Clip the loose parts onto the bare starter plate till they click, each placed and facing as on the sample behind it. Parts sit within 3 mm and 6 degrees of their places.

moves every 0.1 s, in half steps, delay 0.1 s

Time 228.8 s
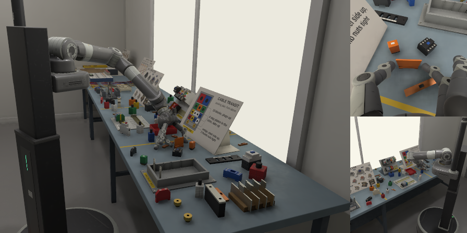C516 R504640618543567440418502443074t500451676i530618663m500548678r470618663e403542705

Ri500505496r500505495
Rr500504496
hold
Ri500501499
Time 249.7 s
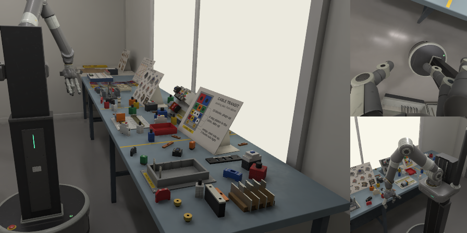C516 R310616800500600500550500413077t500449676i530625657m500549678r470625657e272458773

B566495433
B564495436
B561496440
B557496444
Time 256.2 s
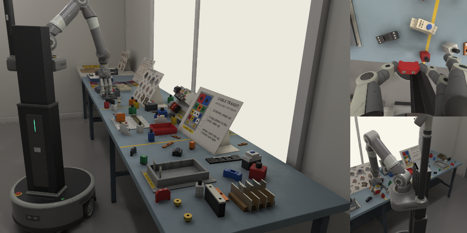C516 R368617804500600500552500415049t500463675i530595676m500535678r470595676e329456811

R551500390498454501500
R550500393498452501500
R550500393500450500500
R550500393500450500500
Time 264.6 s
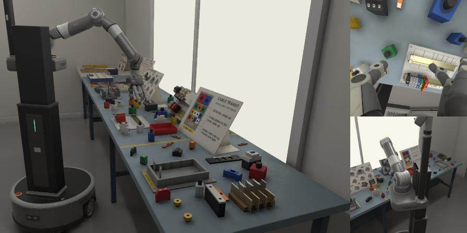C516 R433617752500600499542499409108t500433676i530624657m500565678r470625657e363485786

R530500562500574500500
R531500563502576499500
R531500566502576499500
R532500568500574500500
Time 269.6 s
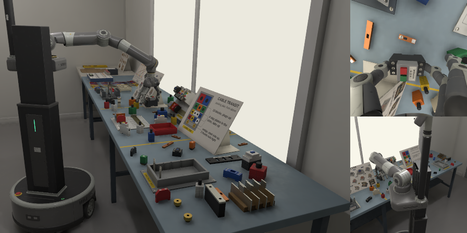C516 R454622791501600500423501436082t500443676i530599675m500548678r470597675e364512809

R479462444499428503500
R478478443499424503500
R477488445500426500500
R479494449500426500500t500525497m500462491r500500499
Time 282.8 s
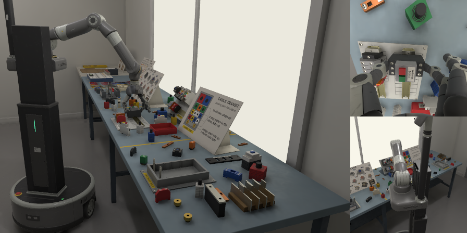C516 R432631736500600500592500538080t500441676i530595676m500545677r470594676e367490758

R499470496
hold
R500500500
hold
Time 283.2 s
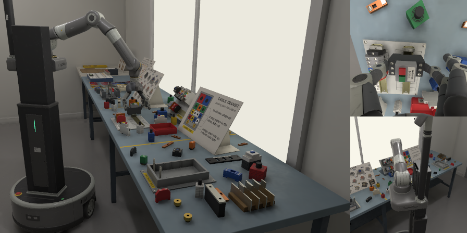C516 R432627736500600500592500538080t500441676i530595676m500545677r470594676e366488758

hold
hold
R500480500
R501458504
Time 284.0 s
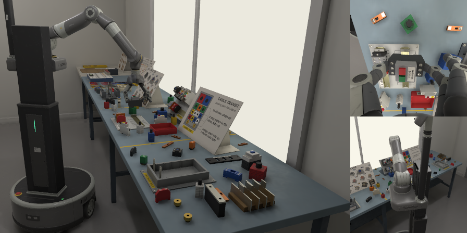C516 R434613745501600500596499527080t500441676i530595676m500545677r470594676e362479766

R532494614499536503500
R532504611498538501500
R529524603498536501500
R524548592500532500500
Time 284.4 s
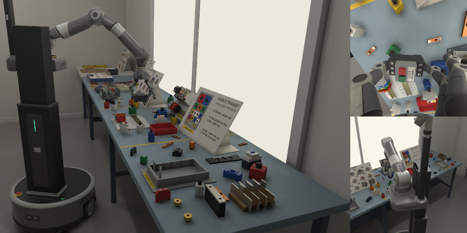C516 R441614770499600499600501499080t500441676i530595676m500545677r470594676e364486783

R517570561500522500500
R509578530500512500500
R503564508
R500542500
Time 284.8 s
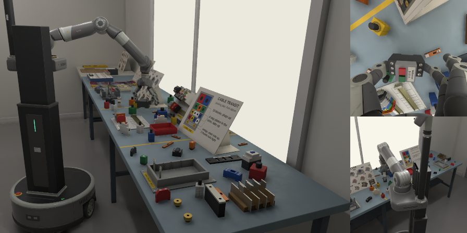C516 R444630779498600499599502487080t500441676i530595676m500545677r470594676e368499788

R499520498
hold
R499498498502500499500
hold
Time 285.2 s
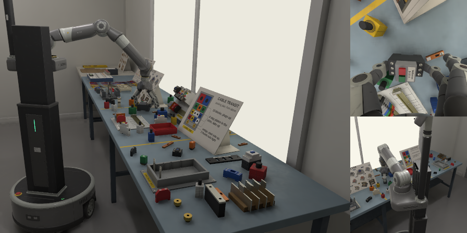C516 R444633779499600500599501487080t500441676i530595676m500545677r470594676e369501788

hold
hold
R498506501
R500514500
R500516500500502500500
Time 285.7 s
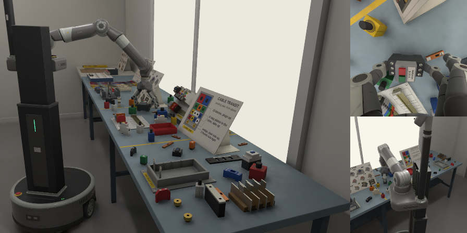C516 R444634779499600500599501487080t500441676i530595676m500545677r470594676e369502787

R500512500
hold
R499500498
hold
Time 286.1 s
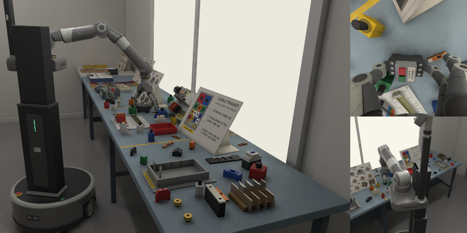C516 R444636779499600500599501486080t500441676i530595676m500545677r470594676e370503787

hold
Rt500533496m500454485
Rt500511500m500483498
Rt500499500m500501500
Rt500498500m500502500
Rt500498500m500503500
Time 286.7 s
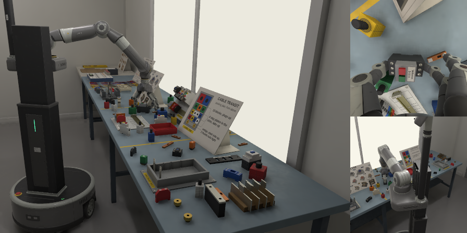C516 R444636779499600500599501486085t500438676i530595676m500547677r470594676e370503787

Rt500497500m500503500
Rt500492500i500514493m500514500r500514493
Rt500491500i500520489m500513501r500520489
R500500500t500494500
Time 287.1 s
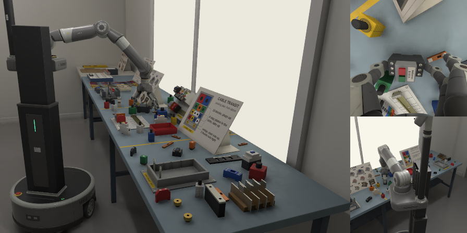C516 R444636779499600500599501486102t500432676i530606670m500558678r470605671e370503787

Rt500499500i500515490r500515490
Rt500503500i500512491r500512491
Rt500506500r500509493
Rt500506500i500504497r500505495
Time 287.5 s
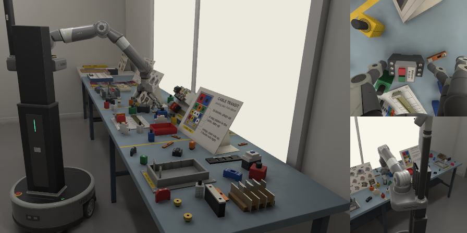C516 R444636779499600500599501486106t500431676i530622659m500561678r470620660e370503787

Ri500502498
Rr500502498
hold
hold
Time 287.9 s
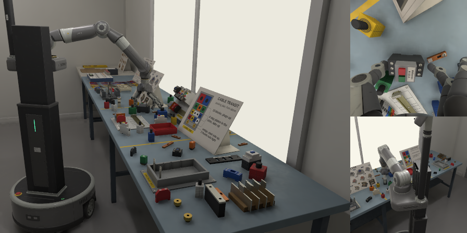C516 R444636779499600500599501486102t500436676i530624657m500561678r470625656e370503787

R493498500t500497500m500504500
R488496501501500497500
hold
R497498499
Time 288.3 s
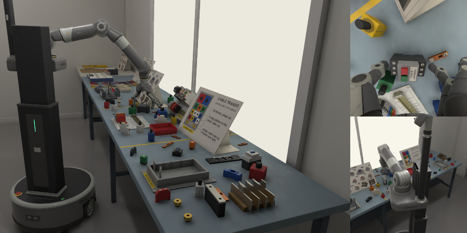C516 R442636779500600500599500486107t500434676i530624657m500564678r470625656e369501787

R499500498
hold
hold
hold
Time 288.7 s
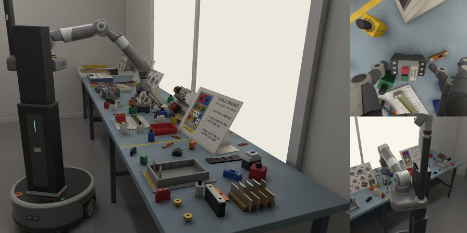C516 R442636779500600500599500486108t500433676i530624657m500565678r470625656e369501787

hold
Rt500510500m500492500
Rt500514500m500488500
Rm500488500
Rt500506500m500495500
Rt500491500m500495500
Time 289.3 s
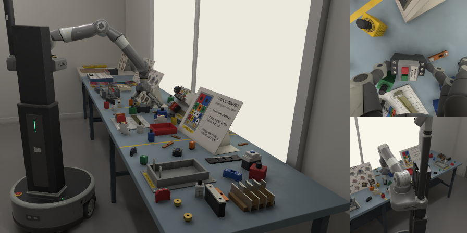C516 R442636779500600500599500486086t500444676i530624657m500554678r470625656e369501787

Rt500499500i500499501m500488499r500498502
Rt500516499i500494505m500465494r500496504
Rt500535495i500493506m500448484r500493506
Rt500538494i500492506m500448482r500492506
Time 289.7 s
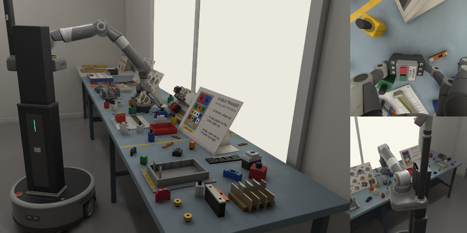C516 R442636779500600500599500486082t500441676i530621660m500546678r470623659e369501787

Rt500539493i500492506r500492506
Rt500534495i500492506m500454486r500492506
Rt500530495i500492505m500458488r500492505
Rt500527496i500492505m500462490r500492505
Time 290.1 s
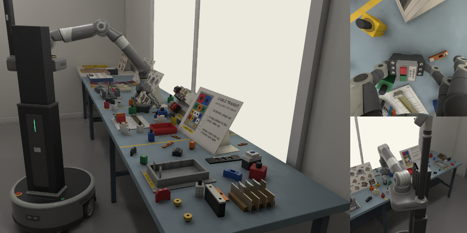C516 R442636779500600500599500486081t500442676i530610668m500547678r470611667e369501787

Rt500525497i500492505m500464491r500492505
Rt500524498i500492505m500467493r500492505
R500488500t500522498i500492504m500469493r500492505
R500472500t500521498m500470494r500492504
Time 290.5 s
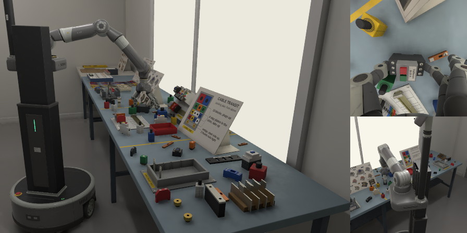C516 R442636779500600500599500486081t500442676i530602673m500547678r470603672e369500787

R501446497i500496502m500470494
R499420491500498500500i500496502r500496502
R493408476500490500500
R488408450501480502500
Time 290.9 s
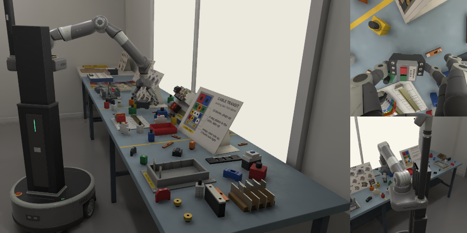C516 R442623777500600500599500488082t500442676i530596676m500547678r470596676e365489786

R485428421501474502500
R483456400500470500500t500530496i500501499m500456487r500500499
R479480391498466501500t500540492m500443478
R477494388499464503500t500542492m500441477
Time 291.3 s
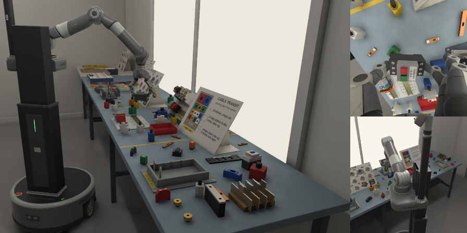C516 R439609759501600500600499510081t500443676i530595676m500547678r470595676e362479773

R477514395501468502500t500542491i500499500
R476542405500472500500r500500501
R478566433500478500500
R485578471500486500500
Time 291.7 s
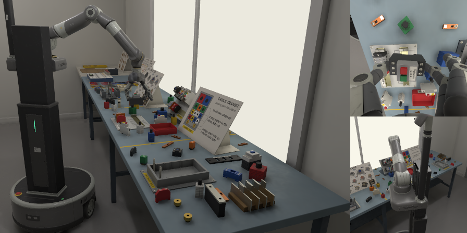C516 R433616736500600500594500533080t500443676i530594676m500547678r470596676e363483759

R491572497
R496552508
R499526506
R499508503
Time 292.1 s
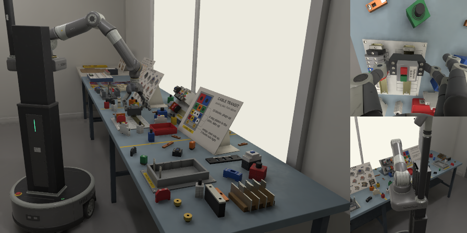C516 R432630735499600501593500537080t500443676i530594676m500547678r470595676e367490758

hold
hold
hold
hold
R497504502499498498500
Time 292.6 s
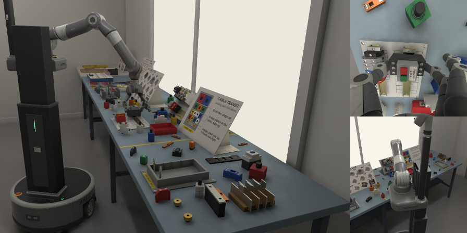C516 R432630735500600500593500537080t500443676i530594676m500547678r470595676e367490758

R495512503
R497512502500498500500
R498510501
R500510500
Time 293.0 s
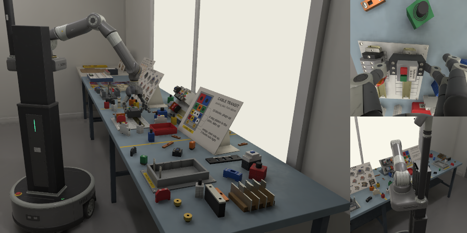C516 R431633736500600500592500538080t500443676i530594676m500547678r470595676e367491758

R500516500
R500524500
R501530502
R498536501
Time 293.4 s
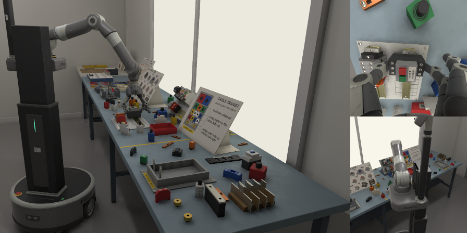C516 R431634736502600500592498538080t500440676i530594676m500544676r470595676e367492757

R498538501
R498538501m500446481r500499500
hold
hold
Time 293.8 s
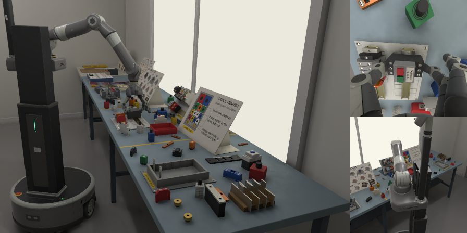C516 R432634736502600500592498538080t500439675i530594676m500542674r470594677e367492757

R496520501
R496504501
R496498501
R496494501
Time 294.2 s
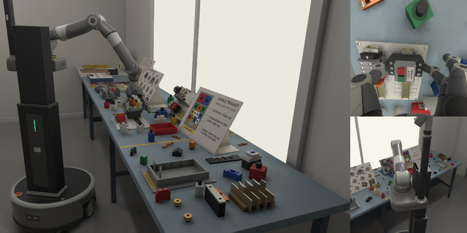C516 R431633736501600500592499538080t500440676i530594676m500544676r470594677e367491757

R497494499m500444479
R500496500
Rm500443477
hold
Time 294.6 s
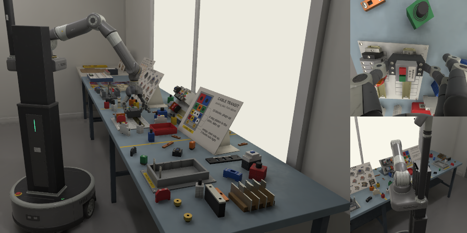C516 R431633736500600500592500538080t500441676i530594676m500545677r470594677e367491758

hold
R500496500
R500494500
R500494500
hold
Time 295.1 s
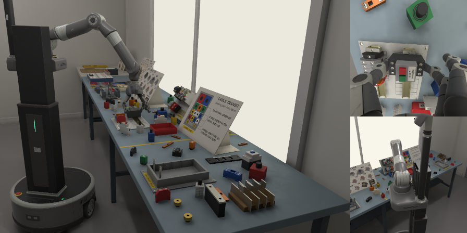C516 R431632736500600500592500538080t500441676i530594676m500545677r470594677e367491758

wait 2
R501496502
R502488499
R502482496
R501486494
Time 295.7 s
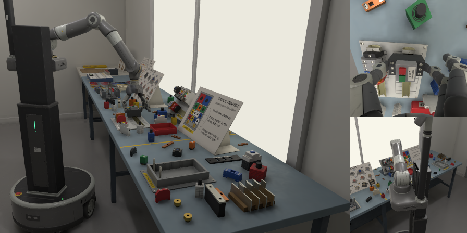C516 R432630736500600500592500538080t500441676i530594676m500545677r470594677e366490758

hold
R500498500
hold
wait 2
R499510503498502501500
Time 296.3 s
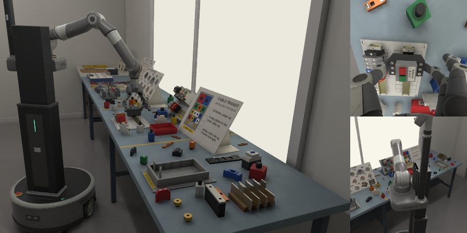C516 R432630735500600500592500538080t500441676i530594676m500545677r470594677e366489758

R499520506498502504500
R499520506
R501512502498500501500
R500510500
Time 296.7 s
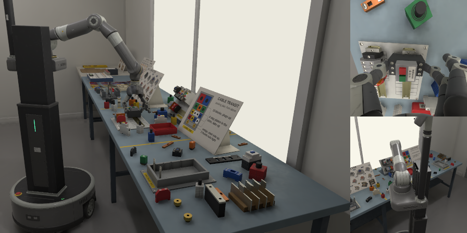C516 R432633736498600499593502537080t500441676i530594676m500545677r470594677e368493759

R498516501
R498526501
R498534501
R498540501m500446480
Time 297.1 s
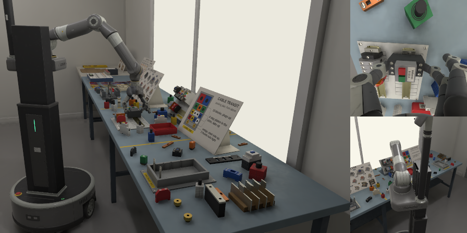C516 R432634736499600499593501538080t500440676i530594676m500543675r470594677e368494759

R498544501
R497544499
Rm500450484
hold
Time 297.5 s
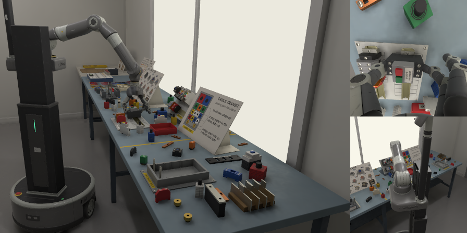C516 R432634736500600499593500537080t500437675i530594676m500540673r470594677e368494759

R496540501
R496538501
R496522501
R496506501
R496500501
